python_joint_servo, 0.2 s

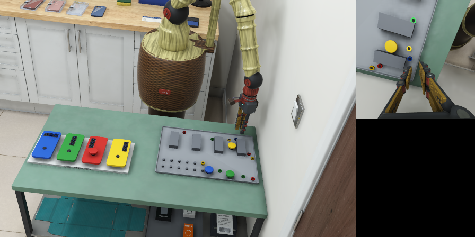R joints -50 27 40 88 1 24 -64, 380 412 60, 0 0 -100, -92 -39 0, 23. Torso joints 300. Base. Camera 1853 208 1220, -78 -6 -62, -14 99 9
arm.servo_j([-0.865, 0.474, 0.696, 1.544, 0.010, 0.421, -1.113])
arm.gripper.move(0.023)
torso.move(0.300)
base.move(0.000, 0.000, 0.000)

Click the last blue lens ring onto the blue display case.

arm.servo_j([-0.860, 0.475, 0.697, 1.543, -0.007, 0.416, -1.276])
arm.gripper.move(0.022)
